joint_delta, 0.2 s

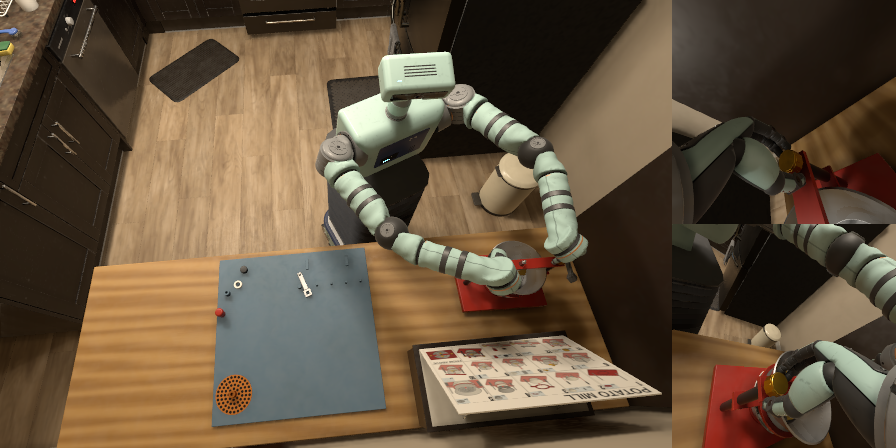R joints 98 21 -48 41 147 -118 -30, 565 18 212, 0 0 -100, -42 91 0, 34, tips 12 16 105, 18 62 105, 3 63 105. L joints 108 34 -87 46 125 -137 162, 651 223 212, 0 0 -100, -12 -99 0, 33, tips 13 -16 105, 18 -62 105, 3 -62 105. Torso joints 228. Base. Camera 665 -517 1207, -38 19 -90, 46 89 -1

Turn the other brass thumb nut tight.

R497503499509497506505493t500506500i500495500m500495500 L500499500499500500499494t500495500i500505500m500504500 B500500500
